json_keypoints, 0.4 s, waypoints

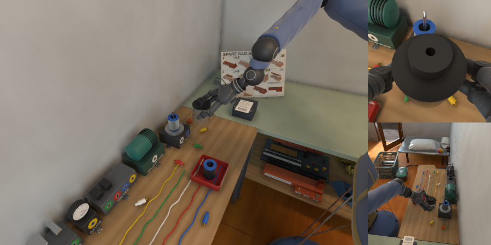R 759 -92 202, 68 28 -68, 37 -93 -1, 76, tips 0 -52 176, 15 46 178, -15 47 178. Camera 398 528 725, 46 -61 -64, -82 -58 -5
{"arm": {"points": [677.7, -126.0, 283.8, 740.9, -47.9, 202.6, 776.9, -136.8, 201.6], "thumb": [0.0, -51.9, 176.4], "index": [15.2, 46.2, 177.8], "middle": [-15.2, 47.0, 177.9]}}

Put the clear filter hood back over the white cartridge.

{"arm": {"points": [765.2, -65.4, 344.6, 840.2, -3.7, 263.3, 860.6, -82.5, 263.0], "thumb": [0.0, -32.3, 173.9], "index": [15.2, 29.5, 175.8], "middle": [-15.2, 30.5, 175.8]}}
